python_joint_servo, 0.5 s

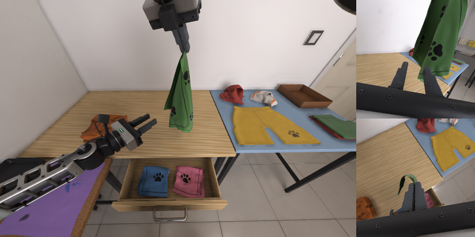R joints 126 1 -97 66 94 -104 77, 509 -19 1255, 42 -32 -85, -34 -92 18, 2. L joints 15 56 -43 124 -38 -8 88, 456 106 1024, 73 -69 0, -69 -73 0, 33. Torso joints 449. Base. Head 0 42. Camera 124 0 1329, 74 0 -67, 0 -100 0
right.servo_j([2.203, 0.010, -1.695, 1.154, 1.635, -1.821, 1.341])
right.gripper.move(0.002)
left.servo_j([0.267, 0.984, -0.747, 2.161, -0.670, -0.133, 1.543])
left.gripper.move(0.033)
torso.move(0.449)
base.move(0.000, 0.000, 0.000)
head.move(-0.001, 0.732)

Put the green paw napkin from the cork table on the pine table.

right.gripper.move(0.000)
left.servo_j([0.445, 0.939, -0.818, 1.995, -0.615, 0.066, 1.559])
left.gripper.move(0.030)
head.move(-0.003, 0.732)
